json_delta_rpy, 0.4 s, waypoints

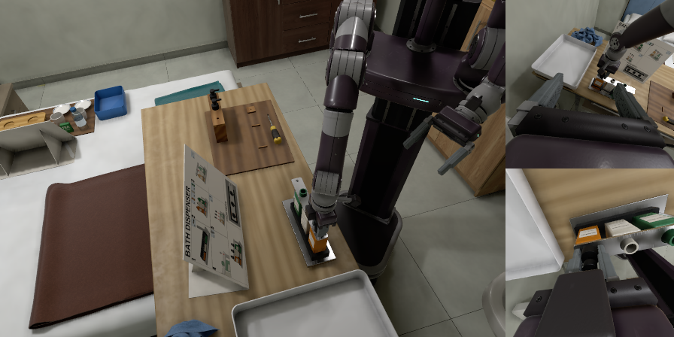R 527 -44 154, 0 0 -100, -70 -71 0, 31. L 371 139 424, 75 -37 -55, -44 -90 0, 94. Base. Camera 1046 122 1062, -52 -39 -76, -54 84 -7

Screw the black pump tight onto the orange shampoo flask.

{"right": {"position": {"x": -0.2, "y": 0.1, "z": -0.8}, "rotation": {"roll": 0.0, "pitch": 0.1, "yaw": -0.1}, "grip": 0.62}, "left": {"position": {"x": 0.1, "y": 0.3, "z": -0.1}, "rotation": {"roll": 0.0, "pitch": -0.1, "yaw": 0.0}}, "base": {"forward": -0.1, "left": 0.1, "turn_left": 0.0}}
